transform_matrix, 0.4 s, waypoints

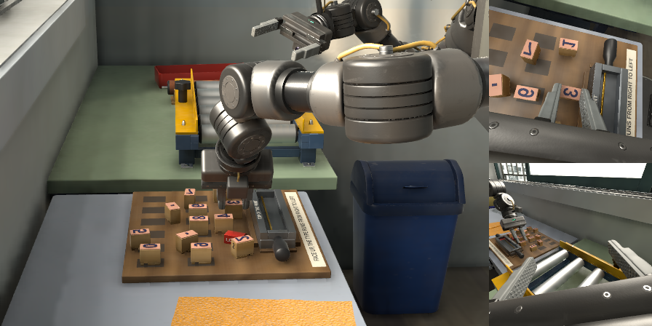R 515 -301 219, 67 73 -13, 73 -62 30, 110. L 578 140 31, 7 -59 -81, -99 -12 0, 29. Base. Camera 515 1311 512, 4 -94 -33, -100 -5 2
right matrix: -0.136 0.728 0.672 0.515 0.292 -0.619 0.729 -0.301 0.947 0.296 -0.128 0.219; gripper: 0.110
left matrix: 0.092 -0.993 0.069 0.578 -0.801 -0.115 -0.587 0.140 0.591 -0.001 -0.807 0.031; gripper: 0.029
base: 0.000 0.000 0.000

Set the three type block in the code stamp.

right matrix: -0.137 0.728 0.672 0.515 0.292 -0.619 0.729 -0.301 0.947 0.296 -0.128 0.219
left matrix: 0.092 -0.993 0.069 0.570 -0.802 -0.115 -0.587 0.135 0.591 -0.001 -0.807 0.069; gripper: 0.019
base: 0.000 0.000 -0.001
